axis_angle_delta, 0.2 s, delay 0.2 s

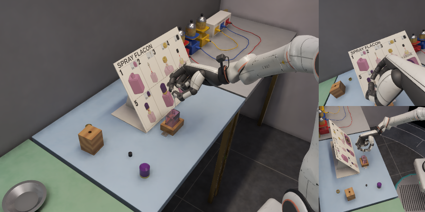R 636 -90 172, 28 74 -61, 94 -34 1, 0, tips 25 50 154, 26 79 156, 9 64 89, -15 61 80, -32 59 73. Camera 48 522 800, 56 -53 -63, -67 -74 2

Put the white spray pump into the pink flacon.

position: -0.2 -0.4 -0.2; rotation: -0.30 0.93 -0.22 0.3; thumb: 0.0 0.2 -0.1; index: 0.0 -0.3 -0.1; middle: 0.0 -0.1 0.3; ring: 0.0 -0.1 0.2; little: 0.1 -0.1 0.2
